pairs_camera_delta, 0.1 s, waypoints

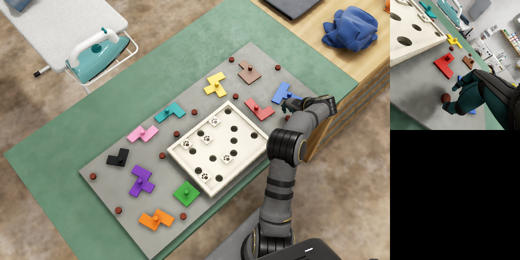R 343 -54 1465, 3 46 89, -59 -70 39, 18, tips 13 18 105, 13 61 105, 6 36 62. Base. Camera 1323, -3 -46 -89

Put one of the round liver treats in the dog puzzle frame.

position x=+0 y=+1 z=+3 rotation rx=-0.2 ry=-0.3 rz=+0.2 grip=+1 thumb thumb_x=+0 thumb_y=-1 thumb_z=+0 index index_x=+0 index_y=+1 index_z=+0 middle middle_x=+0 middle_y=+0 middle_z=+0 | base forward=+0 left=+1 turn_left=+0.0
